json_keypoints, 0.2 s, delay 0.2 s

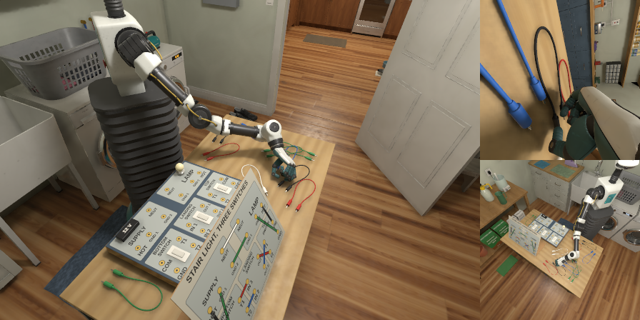R 412 -656 15, -52 -39 -76, 61 -80 0, 10, tips 18 29 106, 18 65 108, 6 43 74, -10 41 66, -21 39 60. Base. Camera -119 -1245 830, 36 65 -67, 89 -46 3
{"arm": {"points": [474.5, -608.8, 105.4, 402.9, -644.2, 14.6, 420.8, -667.8, 14.5], "thumb": [17.7, 29.4, 106.1], "index": [17.7, 64.5, 107.5], "middle": [6.4, 43.4, 74.4], "ring": [-9.7, 40.5, 66.1], "little": [-21.5, 39.1, 59.6]}, "base": [0.0, 0.0, 0.000]}

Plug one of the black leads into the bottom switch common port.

{"arm": {"points": [468.7, -619.0, 89.5, 397.0, -654.6, -1.1, 414.9, -678.1, -1.2], "thumb": [18.0, 29.2, 106.2], "index": [17.7, 64.6, 107.6], "middle": [6.3, 43.4, 74.5], "little": [-21.2, 39.1, 60.1]}}
